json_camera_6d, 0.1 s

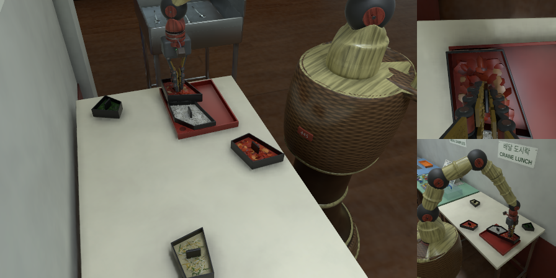R -108 -196 1219, -1 74 67, 95 -20 24, 5. Base. Camera 745, 0 -74 -67
{"arm": {"position": [-0.108, -0.196, 1.219], "rotation": [-0.315, -0.637, 0.704, 0.949, -0.205, 0.239], "gripper": 0.005}, "base": [0.000, 0.000, 0.000]}

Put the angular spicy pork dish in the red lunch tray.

{"arm": {"position": [-0.108, -0.187, 1.228], "rotation": [-0.315, -0.637, 0.703, 0.949, -0.203, 0.241], "gripper": 0.000}, "base": [0.000, 0.000, 0.000]}
